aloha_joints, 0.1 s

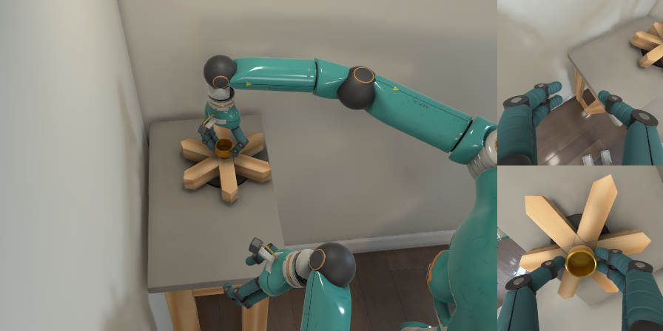R joints 119 46 -81 37 -81 96 -146, 684 -254 86, 0 1 -100, 96 -29 -1, 44, tips 0 -31 145, 12 30 147, -12 30 146. L joints 100 65 -49 127 -118 89 -23, 541 111 150, 66 -16 -74, -25 -97 0, 54, tips 0 36 145, 12 -35 147, -12 -35 147. Torso joints 389. Base. Camera 417 574 1047, 15 -62 -77, -97 -24 0
[1.749, 1.141, -0.847, 2.222, -2.056, 1.555, -0.399, 0.43, 0.000, 0.036, 0.145, 0.012, -0.035, 0.147, -0.012, -0.035, 0.147, 2.083, 0.810, -1.409, 0.654, -1.417, 1.673, -2.547, 0.35, 0.000, -0.031, 0.145, 0.012, 0.030, 0.147, -0.012, 0.030, 0.146, 0.389, 0.000, 0.000, 0.000]

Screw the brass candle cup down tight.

[1.749, 1.141, -0.847, 2.222, -2.056, 1.555, -0.399, 0.43, 0.000, 0.036, 0.145, 0.012, -0.035, 0.147, -0.012, -0.035, 0.147, 2.083, 0.810, -1.409, 0.654, -1.417, 1.673, -2.545, 0.28, 0.000, -0.028, 0.145, 0.012, 0.026, 0.147, -0.012, 0.025, 0.146, 0.389, 0.000, 0.000, 0.000]
